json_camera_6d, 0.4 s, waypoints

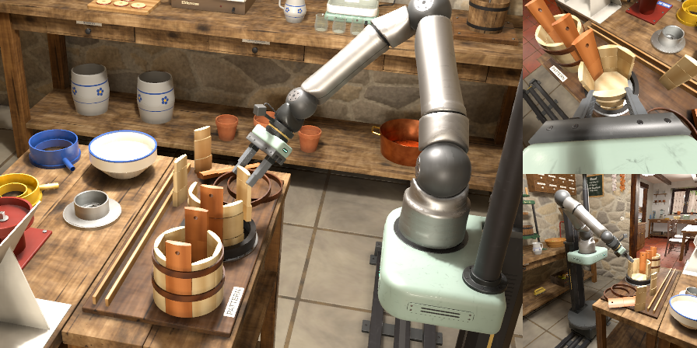R -41 3 1707, -62 79 1, -55 -44 71, 53. Base. Camera 1042, 4 -86 -50
{"arm": {"position": [-0.041, 0.003, 1.707], "rotation": [-0.559, -0.435, -0.706, -0.552, -0.440, 0.708], "gripper": 0.053}, "base": [0.000, 0.000, 0.000]}

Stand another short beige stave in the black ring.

{"arm": {"position": [-0.045, 0.008, 1.707], "rotation": [-0.560, -0.432, -0.707, -0.552, -0.441, 0.707], "gripper": 0.043}, "base": [0.000, 0.000, 0.000]}
